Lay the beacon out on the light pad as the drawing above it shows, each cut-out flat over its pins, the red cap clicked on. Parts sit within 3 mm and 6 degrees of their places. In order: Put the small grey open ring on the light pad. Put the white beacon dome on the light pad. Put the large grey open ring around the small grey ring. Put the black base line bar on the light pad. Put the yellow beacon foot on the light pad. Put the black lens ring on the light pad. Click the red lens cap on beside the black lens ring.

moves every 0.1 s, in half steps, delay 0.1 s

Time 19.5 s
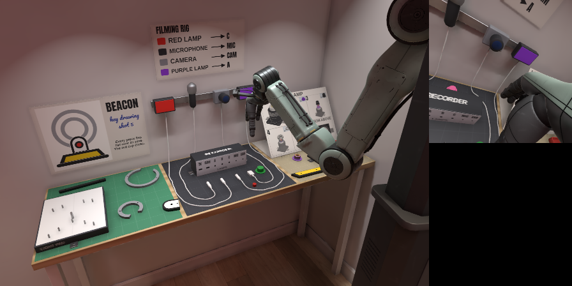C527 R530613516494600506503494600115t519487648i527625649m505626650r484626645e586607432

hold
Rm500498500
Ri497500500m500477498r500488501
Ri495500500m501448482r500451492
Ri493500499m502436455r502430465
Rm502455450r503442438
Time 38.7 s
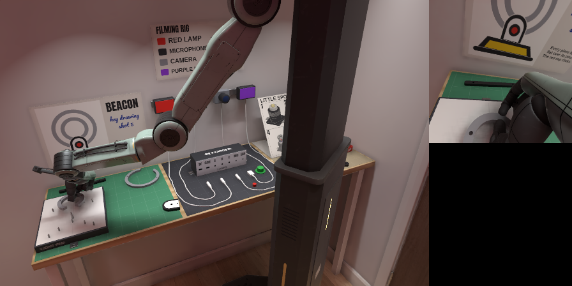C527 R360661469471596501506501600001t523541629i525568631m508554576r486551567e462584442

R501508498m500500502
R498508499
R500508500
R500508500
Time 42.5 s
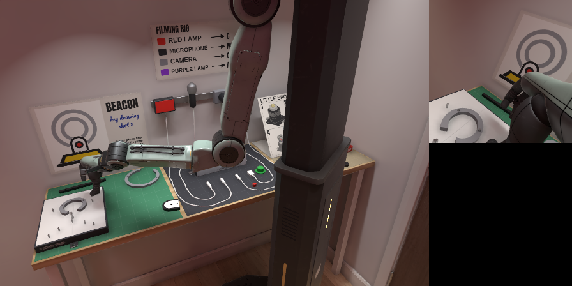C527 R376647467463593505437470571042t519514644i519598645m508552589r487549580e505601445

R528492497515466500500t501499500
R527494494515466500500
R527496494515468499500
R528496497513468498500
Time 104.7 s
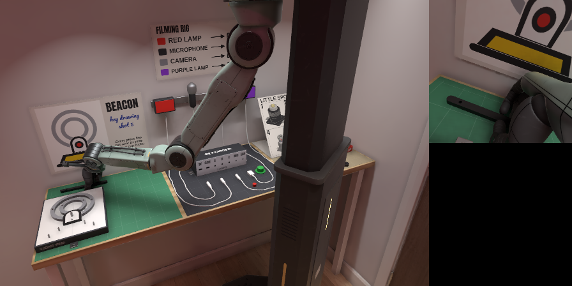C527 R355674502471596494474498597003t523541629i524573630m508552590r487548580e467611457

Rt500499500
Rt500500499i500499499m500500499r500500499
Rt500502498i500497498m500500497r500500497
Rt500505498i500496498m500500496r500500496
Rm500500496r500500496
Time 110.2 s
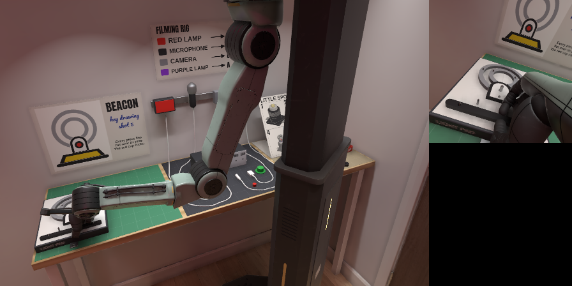C527 R376666429466594497474494596002t522541628i525571631m508554576r487552568e488621432

Rt500497500i499503500
Ri500503500
Rm500499504r500498503
Ri500501500m500500507r500497507
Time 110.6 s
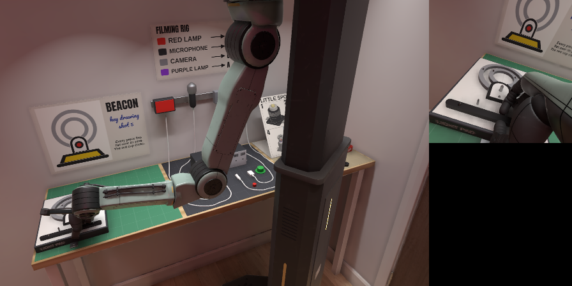C527 R376666429466594497474494596006t522539628i524574630m508554576r487552568e488621432

Rm500499507r500498506
R502494501
R503484503
R510472516502498501500m500500503r500499502
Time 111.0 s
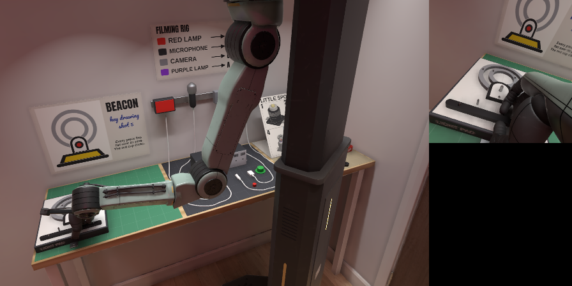C527 R376666429466594497474494596006t522538628i524575630m508552584r487549574e488621433

R519464531504496501500m500500504r500499504
R529456553506490500500m500500504r500499504
R536450572509484499500t500498500i499502500m500500503r500500503
R538448584511482499500t500495500i499506500r500500502
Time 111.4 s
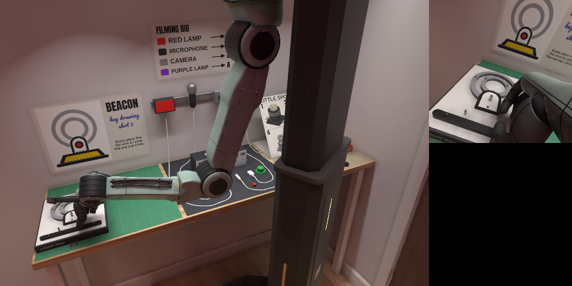C527 R381657438466594498469490595006t522538628i524575630m508552588r487548578e496624438

R538452586512482502500t501491501i499509500
R539454588513482500500t500491501i499509500
R541458589513480498500
R543460587513480498500t500497500
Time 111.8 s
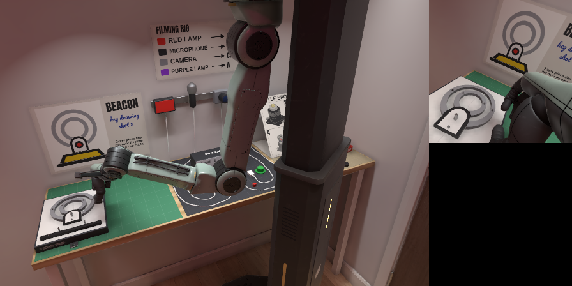C527 R389647455467594501457484589019t522529629i523584630m508552589r487548580e505626442

R545462588515482500500
R547462589515482499500
R550464587513482498500
R552468586514482496500
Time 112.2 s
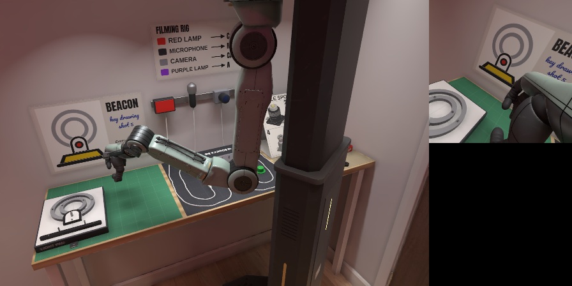C527 R399638475468594505443476579023t522527629i522586630m508552589r487548580e516627445

R555472583514482496500
R558474580514484496500
R563476577513486494500
R567480574513486494500
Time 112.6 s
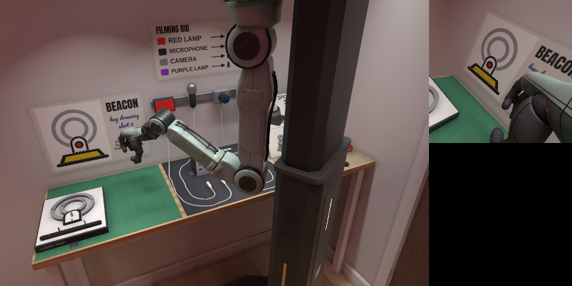C527 R411632494469595510432471568023t522527629i522586630m508552589r487548580e523627444

R568486570513488494500
R573488566511490491500
R578490563511490491500
R582494560509492490500
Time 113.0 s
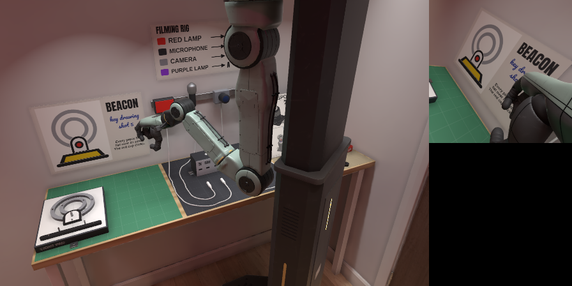C527 R426628510472595515424469558023t522527629i522586630m508552589r487548580e525627441

R583498554510494489500
R587500551510494489500
R592506546507496490500
R596510541506498489500
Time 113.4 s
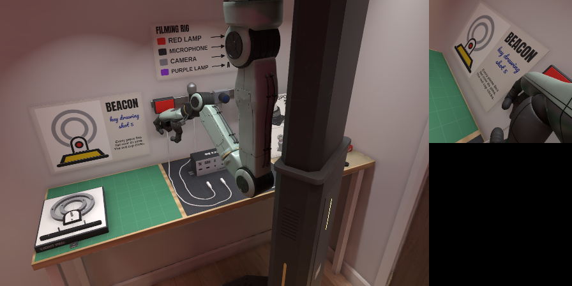C527 R445627523477595521419470550023t522527629i522586630m508552589r487548580e524627439

R597512538504500487500
R598514534504502487500
R600516528504504489500
R602518522504506489500
